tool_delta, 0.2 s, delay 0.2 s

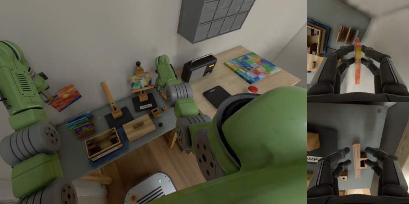R 70 713 636, 6 100 3, 86 -7 51, 36, tips 19 -26 147, 18 26 146, -18 26 147, -18 -26 147. L -499 481 377, -9 99 8, -77 -12 63, 10, tips 19 12 146, 18 -14 146, -18 -13 146, -18 13 146. Base. Camera 785, 0 81 59, 100 0 0

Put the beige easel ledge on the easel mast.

R500497527500500499501t500500500i500501500m500500500r500500500 L500500500500500500490t500480490i500529484m501531481r501473486 B500500500
